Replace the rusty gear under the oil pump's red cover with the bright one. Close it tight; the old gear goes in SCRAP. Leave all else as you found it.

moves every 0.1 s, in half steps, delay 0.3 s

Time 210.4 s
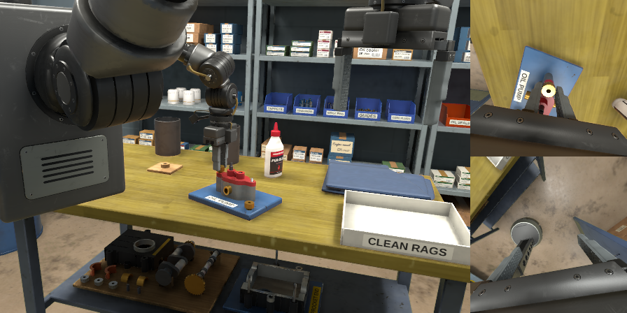C516 R545522378500600500571500429110e509445325 L489591532500600500567500575027e433494530

L500500500500618500500
L500500500500608500500
L500500500500594500500e509474481
L500500500500568500500e513468472
L500498500500534500500
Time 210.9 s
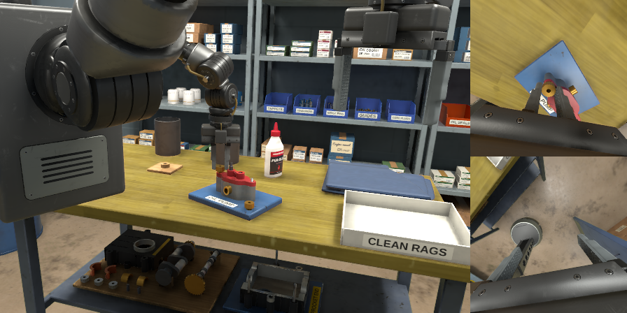C516 R545522378500600500571500429110e509445325 L489591532500600500599500486027e434488527

hold
L500498500500504500500
hold
L500498500500504500510
L500498500500504500505
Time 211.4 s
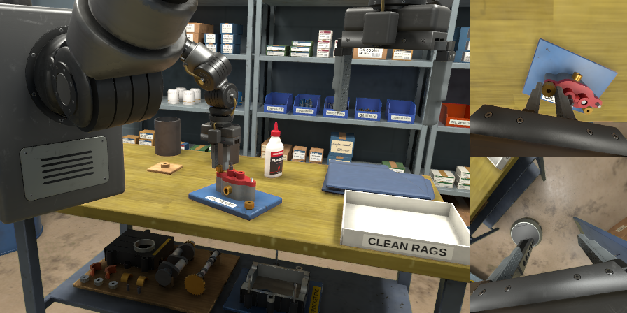C516 R545522378500600500571500429110e509445325 L489591532500600500587500451025e436484523

hold
hold
L499498501500498500500
L499484501500482500500
L499468501500466500500
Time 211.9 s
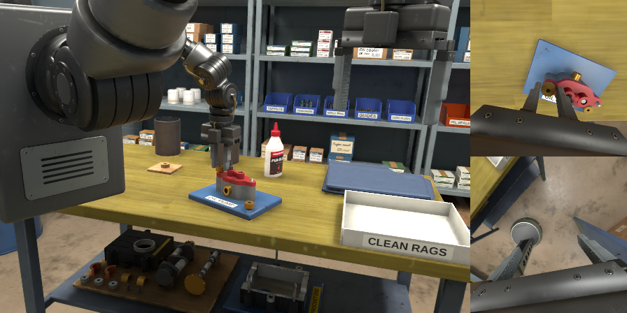C516 R545522378500600500571500429110e509445325 L489591532500600500586500449030e436484523

L499456499500466500500
L500454494500474500500
L505462490500474500500
L511474482500462500500
L517486477500434500500e504514504
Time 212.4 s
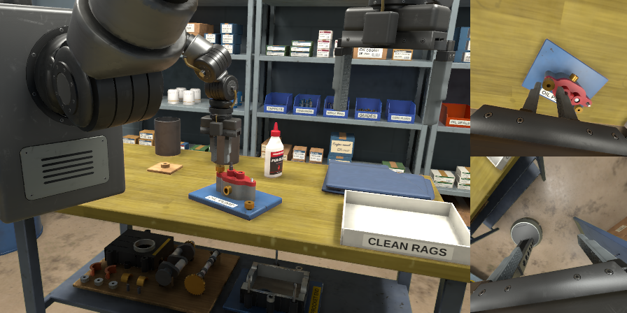C516 R545522378500600500571500429110e509445325 L489583532500600500595500468030e434480523

L518492473500404500500e507526507
L518498473500388500500e510534508
L518502473500382500500
L518504470500384500500
L518506470500384500500
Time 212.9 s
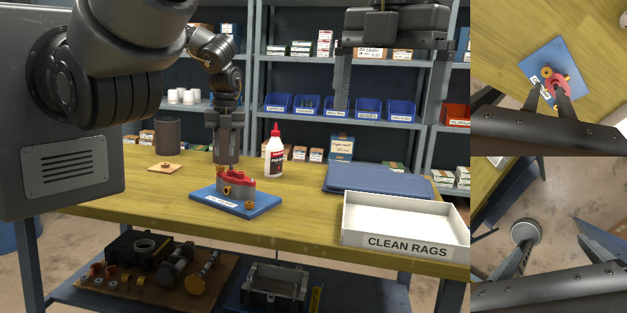C516 R545522378500600500571500429110e509445325 L492579527500600500598500521030e434481524

L518506470500384500500
L518508473500384500500e517526489
L518510473500384500500
L518510473500384500500e518526487
L515512472500384500500e518518484
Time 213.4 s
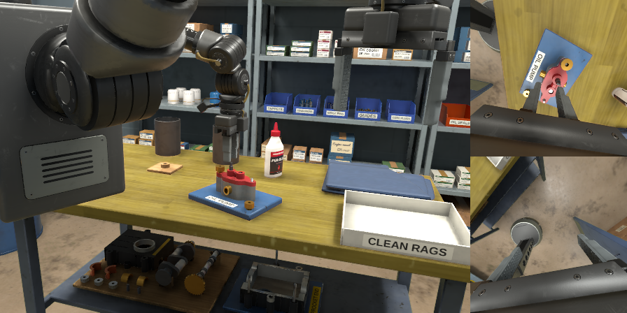C516 R545522378500600500571500429110e509445325 L497581519500600500524500597030e439491523

L517510471500384500500e518512481
L517512471500384500500e518508478
L515512472500382500500e518508478
L517512474500384500500e519510477
L517514474500384500500e519512477
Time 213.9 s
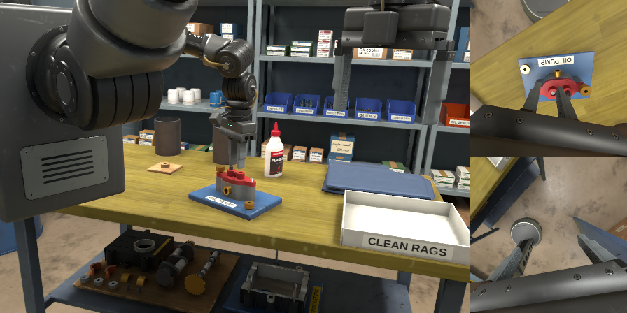C516 R545522378500600500571500429110e509445325 L502584512500600500430500571030e444496518

L517516474500384500500e518514478
L515516475500382500500e516524482
L515518475500382500500e518520478
L515520475500384500500e517524480
L515520475500384500500e517520477
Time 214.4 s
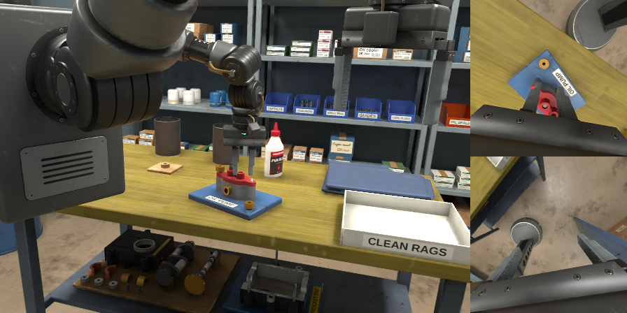C516 R545522378500600500571500429110e509445325 L506587505500600500402500478030e448499513

L512522478500388500500e515524478
L511522485500408500500e512518481
L506524489500436500500e508518490
L503516494500466500500
hold
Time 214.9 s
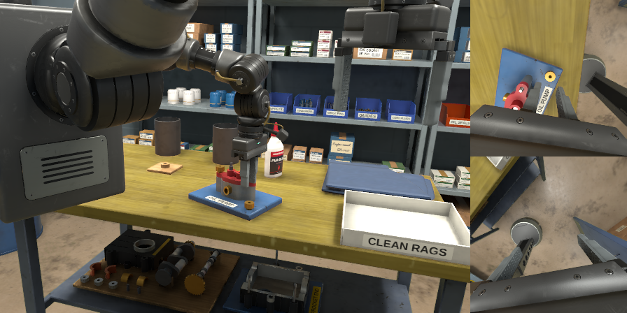C516 R545522378500600500571500429110e509445325 L509593499500600500461500408030e452504508

hold
hold
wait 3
L500512500500500500506
L500528500
L500544500
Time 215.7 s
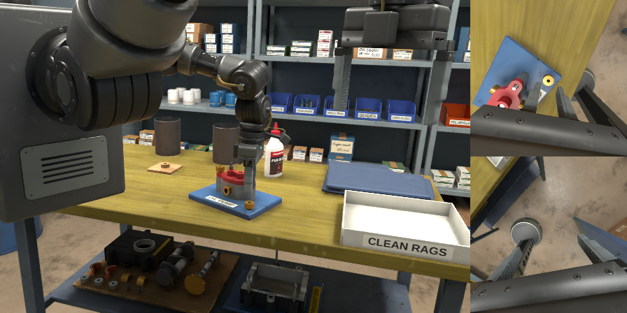C516 R545522378500600500571500429110e509445325 L510595499500600500475500403030e452506507

L501550501
L500542500
L500526500
L499512499
hold
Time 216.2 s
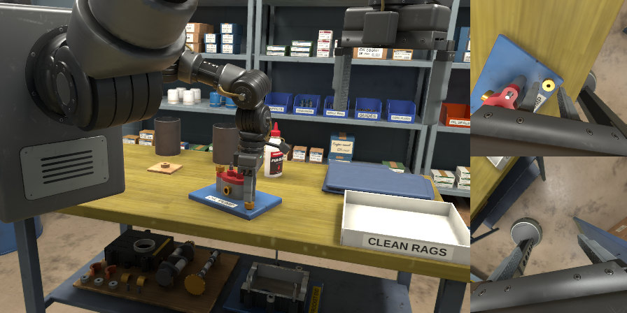C516 R545522378500600500571500429110e509445325 L510603499500600499475499403036e453513505

hold
hold
L500500503500500500464
hold
L500500500
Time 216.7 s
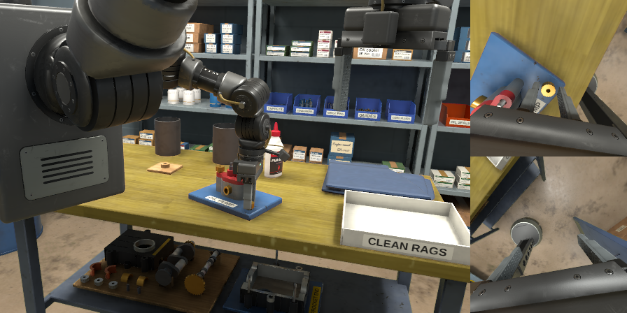C516 R545522378500600500571500429110e509445325 L510606499500600500475500403036e453514505

hold
L499498499
L500486500500498500500
L500474503501492499500
L500460506500472500500
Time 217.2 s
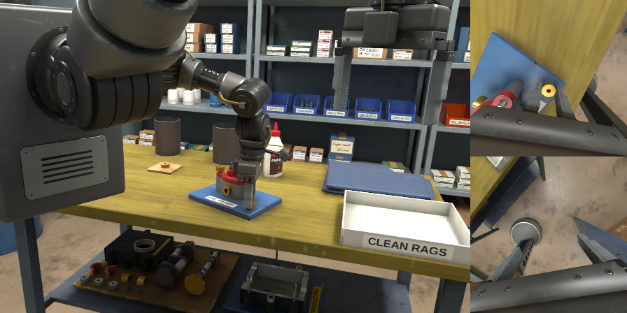C516 R545522378500600500571500429110e509445325 L510606499500600500475499403026e453514505

L499456511500450500500
L501452518500424500500e495470510
L502454523500410500500e496464504
L503456527500402500500e497470500
L503460530500402500500e497476500
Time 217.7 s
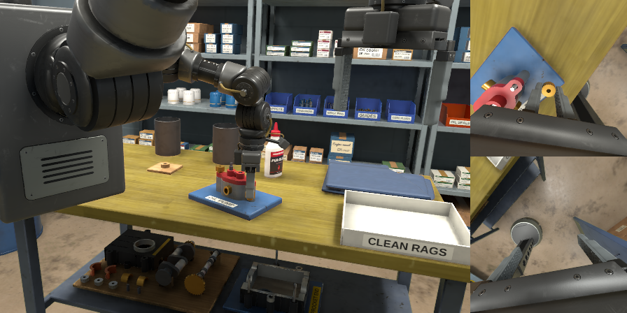C516 R545522378500600500571500429110e509445325 L510598500500600500499500400026e453511507

L504464534500400500500e499486501
L504466537500406500500e502494496
L505474538500422500500e505502493
L503484536500446500500e505506490
L503500524500466500500e505508493
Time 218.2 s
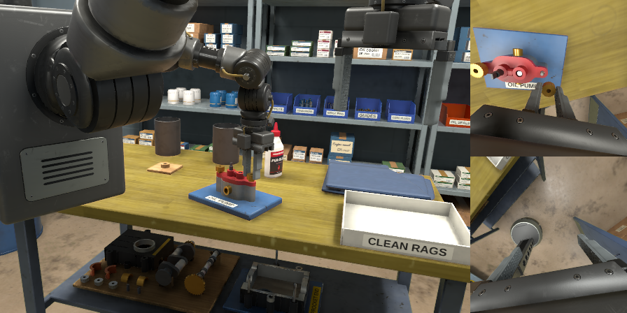C516 R545522378500600500571500429110e509445325 L511587508500600500575500434026e452504508

L502514511500480500500
L500514503500490500500
hold
hold
hold
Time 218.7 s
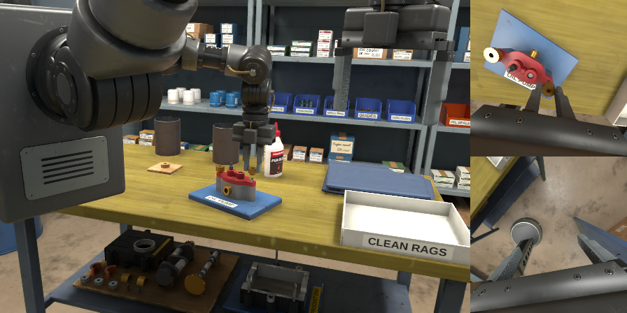C516 R545522378500600500571500429110e509445325 L512587514500600500594500466026e453506506

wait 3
L500502500500498500500
L500506500500496500500
L499510499
L499514499
L500514500
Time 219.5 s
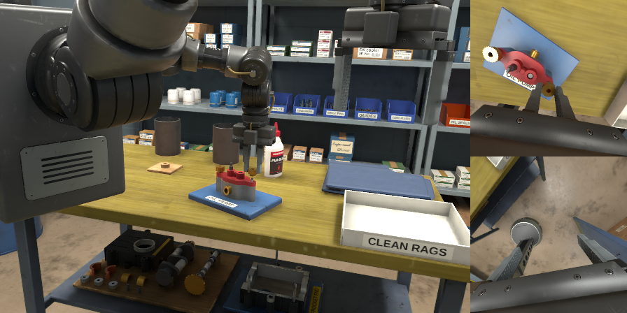C516 R545522378500600500571500429110e509445325 L512587514500600500595500467026e453506506

L500512500500504500500
L500506500500528500500
L500504500501556499500
L500504500501586499500
L500504500500604500500
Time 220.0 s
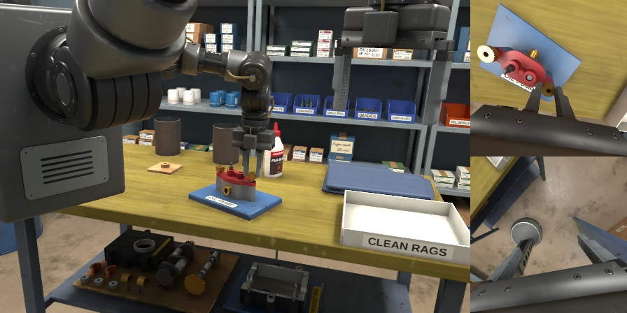C516 R545522378500600500571500429110e509445325 L512590514500600500594500466026e453508506

L500504500500612500500e499478499
L500504500500614500500
L500504500500616500500
L500504500500614500500
L500504500500612500500e500494494
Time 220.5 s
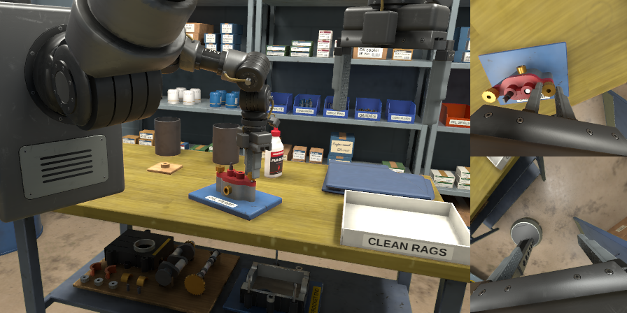C516 R545522378500600500571500429110e509445325 L512590514500600500541500409026e452505507

L500504500500614500500
L500504500500614500500e502504496
L500502500500614500500e501506499
L500502500500614500500
L500502500500612500500e502500496
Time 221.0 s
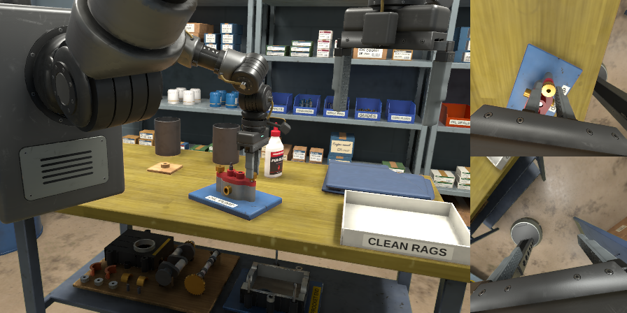C516 R545522377500600500571500429110e509445325 L512590514500600500447500415026e452501506

L500502500500612500500e501504499
L500502500500612500500
L500502500500612500500e500500500
L500502500500614500500e501506499
L500502500500614500500
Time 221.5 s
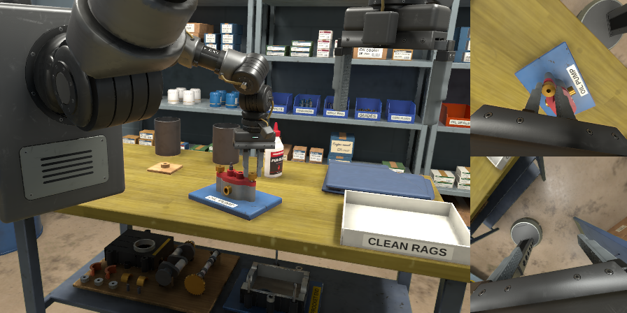C516 R545522378500600500571500429110e509445325 L512590514500600500400500497026e452501506

L500502500500612500500e500500500
L500502500500614500500e501508499
L500502500500614500500e501510499
L500502500500612500500
L500502500500612500500e500498500
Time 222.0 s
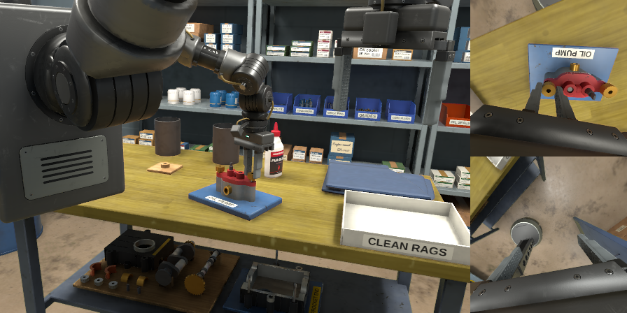C516 R545522378500600500571500429110e509445325 L512590514500600500451500587026e452501506

L500502500500612500500e500502500
L500502500500612500500e500502500
L500502500500612500500e500502500
L500502500500614500500e500502500
L500502500500612500500e500500500
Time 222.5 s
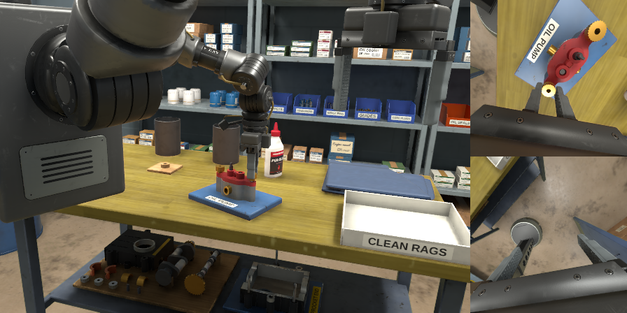C516 R545522378500600500571500429110e509445325 L512590514500600500544500590026e452500506

L500502500500614500500
L500502500500614500500
L500502500500610500500
L500502500500596500500
L500502500500578500500
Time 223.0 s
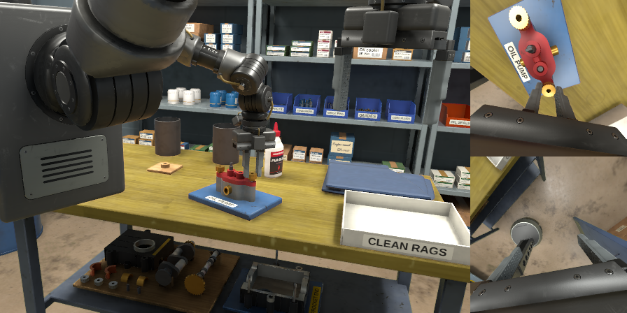C516 R545522378500600500571500429110e509445325 L512590514500600500599500512026e452498506

L500500500500546500500
L500500500500518500500
hold
hold
L500502500500500500510
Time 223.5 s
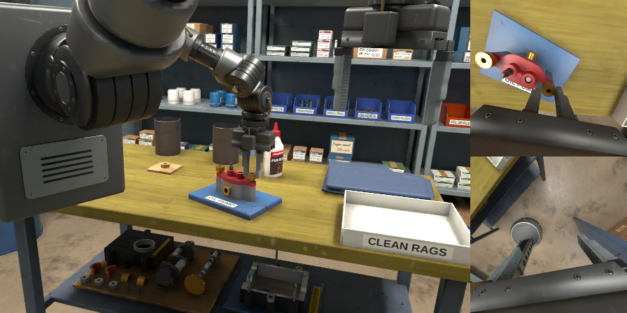C516 R545522378500600500571500429110e509445325 L512590514500600500591500458026e452494504

L500502500500500500504
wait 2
L501498501500496500500
L499490501500482500500
L500482500500464500500
L500482500500428500500
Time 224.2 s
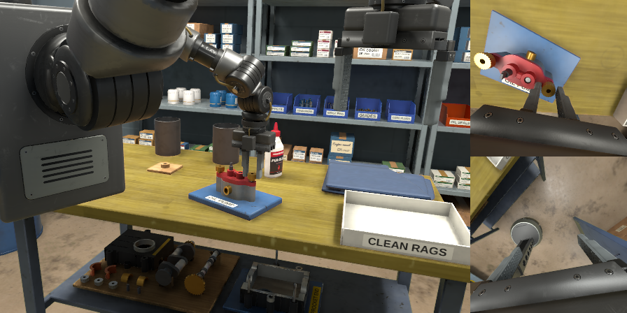C516 R545522378500600500571500429110e509445325 L512591514500600500591500458030e452494504

L500490500500396500500
L499498501500380500500
L500500500500378500500
L500500500500378500500
L500500500500378500500
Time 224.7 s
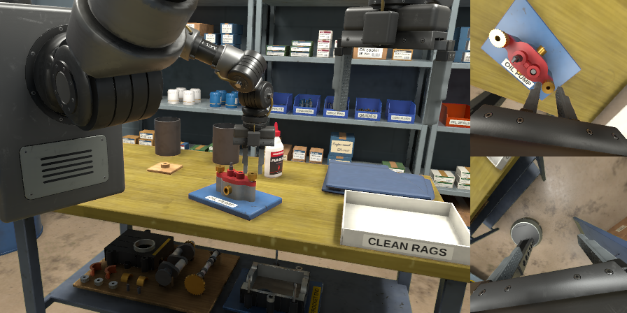C516 R545522377500600500571500429110e509445325 L512587514500600500600500503030e452495505

L497500500500376500500
L497500500500376500500
L499502501500376500500e502508496
L500500500500376500500e502500493
L500500500500376500500e500496497
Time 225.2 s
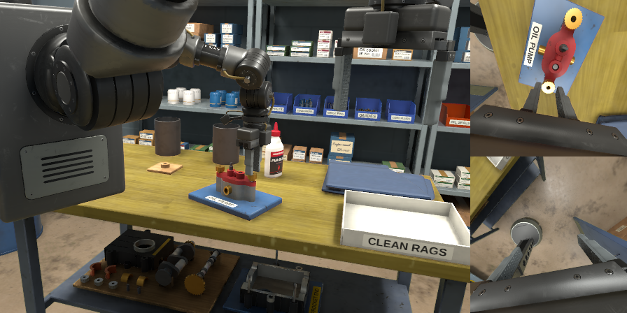C516 R545522378500600500571500429110e509445325 L512587514500600500536500593030e452503507

L499498499500376500500
L499498501500376500500e500502497
L500500500500376500500e500498500
L500500500500378500500e500498497
L499500499500376500500e500502497
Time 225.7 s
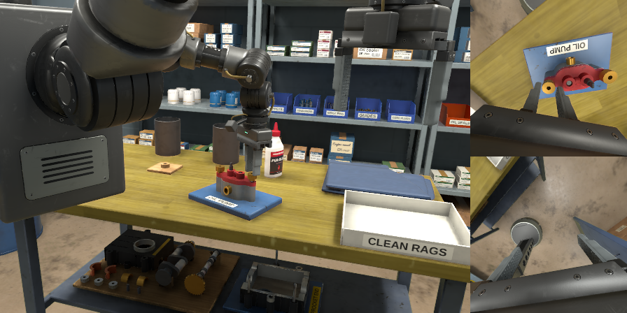C516 R545522378500600500571500429110e509445325 L512588514500600500443500582030e452504506

L500500500500374500500e500498497
L500502500500374500500e499496501
L500500500500378500500e499496501
L499498501500376500500e499496501
L499500501500376500500e500504500
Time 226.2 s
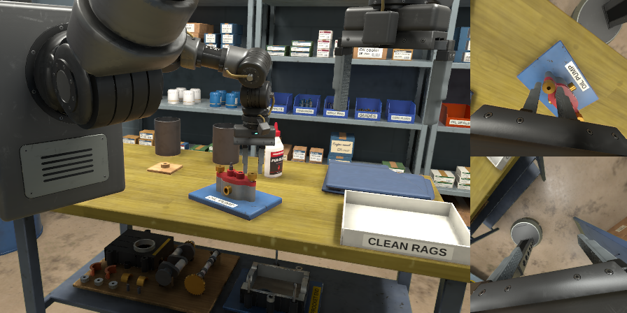C516 R545522378500600500571500429110e510445325 L512588514500600500401500488030e452504506

L500498500500376500500e500502500
L499500499500376500500e500502497
L499500499500376500500e499496501
L500500500500376500500e500500503
L499500501500376500500e500504503
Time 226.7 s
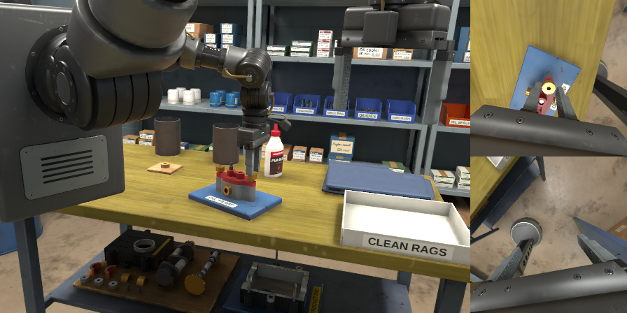C516 R545522378500600500571500429110e509445325 L512588514500600500463500407030e452504506

L499502501500376500500
L500504500500382500500
L500512500500408500500
L500516500500438500500
L499512501500470500500
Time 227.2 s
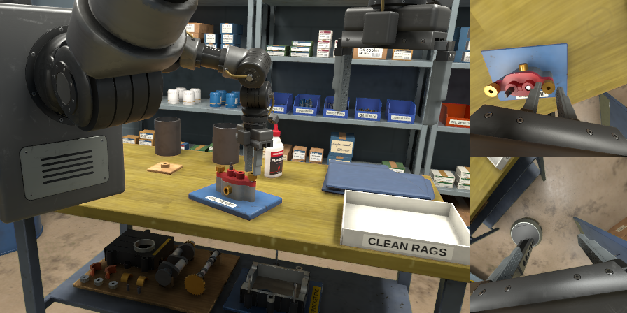C516 R545522378500600500571500429110e509445325 L512588514500600500564500423030e452505506

L500504500
hold
L499500499500500500500
hold
hold
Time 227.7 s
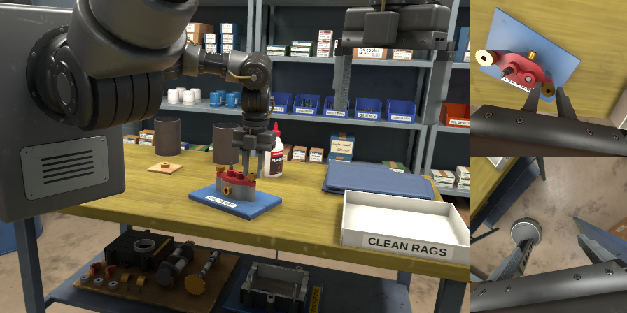C516 R545522378500600500571500429110e509445325 L512590514500600500593500463030e453509505

L500500500500500500470
hold
hold
hold
L500500500500516500500
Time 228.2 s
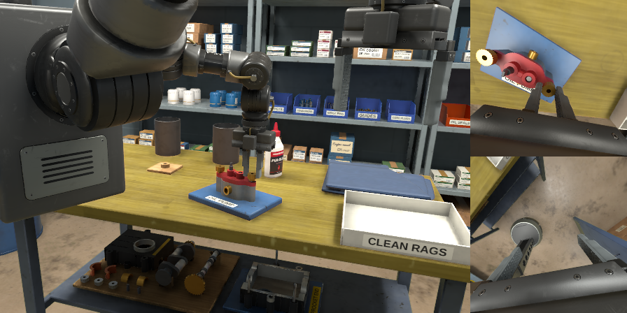C516 R545522378500600500571500429110e509445325 L512590514500600500593500463026e453509506

L500500500499542499500
L500500500499572499500
L500500500500594500500e497478503
L500500500500608500500
L500500500500614500500
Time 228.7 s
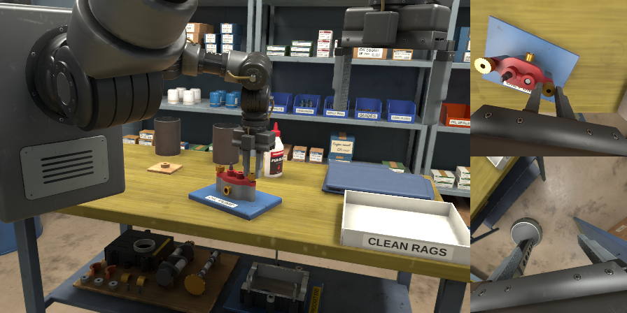C516 R545522378500600500571500429110e509445325 L512590514500600500584500446025e453509506

L500500500500612500500
L500500500500614500500
L500500500500612500500
L500500500500612500500e500490497
L500500500500612500500
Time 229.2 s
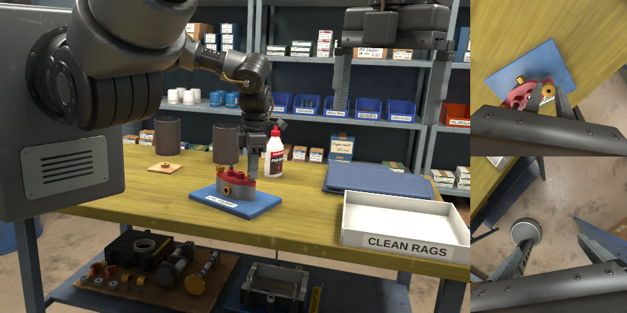C516 R545522378500600500571500429110e509445325 L512590514500600500506500400025e452504507

L500500500499612501500e501500499
L500500500500612500500e501506499
L500498500500612500500e501508499
L500498500500614500500
L500498500500612500500e500494497
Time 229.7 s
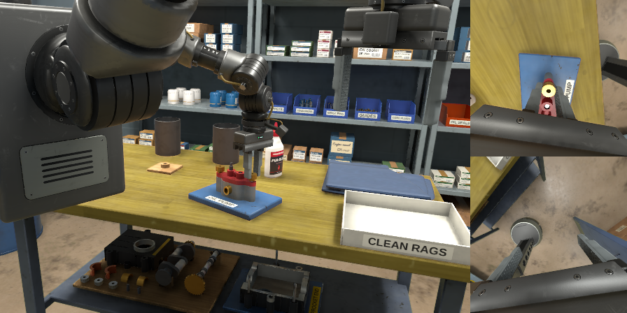C516 R545522378500600500571500429110e509445325 L512590514500600500415500447025e452501506

L500498500500612500500e502500496
L500498500500612500500e501504499
L500498500500614500500
L500498500500612500500e502498496
L500498500500614500500e500502500
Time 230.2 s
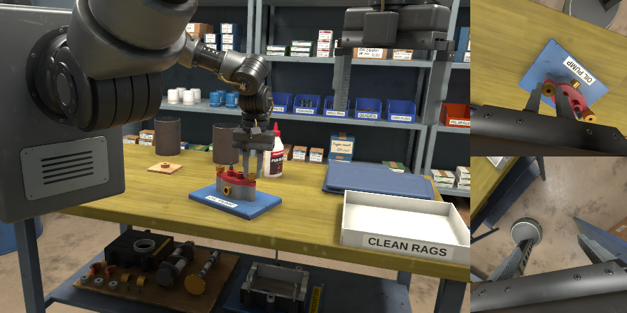C516 R545522378500600500571500429110e509445325 L512590514500600500405500532025e452501506

L500498500500614500500e500502500
L500498500500614500500e500498500
L500498500500614500500e500498500
L500498500500612500500e500500500
L500498500500612500500e500500500
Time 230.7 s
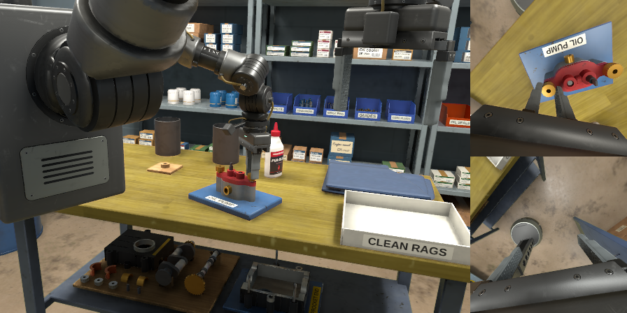C516 R545522378500600500571500429110e509445325 L512590514500600500474500597025e452501506

L500498500500612500500e498500504
L500498500500614500500e500498500
L500498500500614500500e500500500
L500498500500614500500
L500498500500612500500e499486499
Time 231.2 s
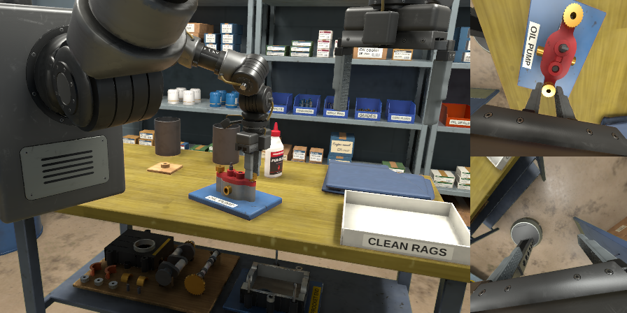C516 R545522378500600500571500429110e509445325 L512591514500600500566500575025e452501506

L500498500500614500500
L500498500500604500500
L500498500500590500500
L500498500500564500500
L500498500500532500500
